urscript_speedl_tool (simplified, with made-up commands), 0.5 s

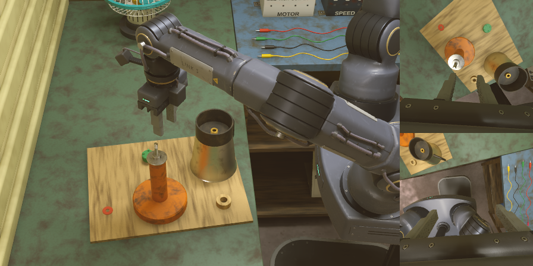R 229 653 1176, 0 100 0, 10 0 99, 110. L -72 853 896, 0 100 1, 52 -1 85, 38. Base. Camera 1108, 0 70 71, 100 0 0

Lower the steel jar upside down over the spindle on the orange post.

right: speedl(in_tool([0.000, 0.000, 0.000, 0.00, 0.00, 0.00]), a=5)
right: rq_move(0)
left: speedl(in_tool([-0.045, 0.191, 0.058, 0.01, 0.00, 0.71]), a=5)
left: rq_move(0)
set_base([0.000, 0.000, 0.000])
